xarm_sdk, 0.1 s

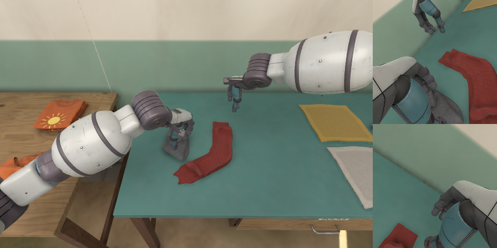R 820 -206 947, 0 0 -100, 100 -1 0, 49, tips 21 23 153, 30 93 155, 5 93 154. L 647 20 914, 0 0 -100, -87 50 0, 70, tips 21 -13 153, 30 -103 155, 6 -103 154. Base. Head 0 46. Camera 189 0 1460, 70 0 -72, 0 -100 0
right.set_servo_cartesian([820.1, -206.5, 947.2, 179.8, -0.2, 89.4])
right.set_gripper_position(353)
right.move_thumb(21.4, 23.2, 153.0)
right.move_index(29.8, 92.9, 154.8)
right.move_middle(5.5, 93.1, 154.4)
left.set_servo_cartesian([646.6, 20.4, 914.0, -179.8, 0.2, -120.0])
left.set_gripper_position(501)
left.move_thumb(21.2, -12.8, 153.1)
left.move_index(29.9, -103.0, 154.6)
left.move_middle(5.5, -103.5, 154.5)
base.move(0.0, 0.0, 0.0)
head.move(0.1, 45.7)

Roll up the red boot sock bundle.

right.set_servo_cartesian([820.1, -206.5, 947.0, 179.7, -0.2, 89.5])
right.set_gripper_position(354)
right.move_thumb(21.5, 23.1, 153.0)
right.move_index(29.7, 92.7, 154.8)
right.move_middle(5.5, 92.8, 154.3)
left.set_servo_cartesian([628.4, 15.2, 915.0, -180.0, -0.5, -126.0])
left.set_gripper_position(503)
left.move_thumb(21.3, -12.5, 153.1)
left.move_index(29.9, -103.3, 154.6)
left.move_middle(5.5, -103.7, 154.5)
